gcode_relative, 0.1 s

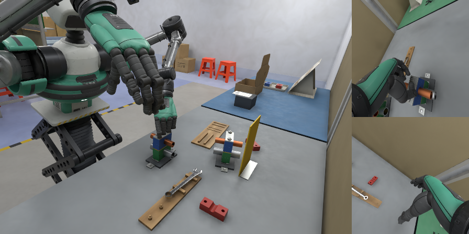R 631 -228 360, 0 0 -100, 100 0 0, 96, tips 15 -12 123, 21 106 124, 4 106 125, -13 107 122, -28 104 102. L 489 27 114, 0 -1 -100, -64 77 -1, 11, tips 17 -29 106, 17 -66 108, 6 -43 74, -10 -40 66, -21 -39 60. Base. Camera 889 -473 483, -51 76 -42, 81 58 6

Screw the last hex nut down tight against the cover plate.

T2 G91 G1 X0.5 Y0.1 Z-0.2 A0.0 B-0.4 C7.0 S10.7
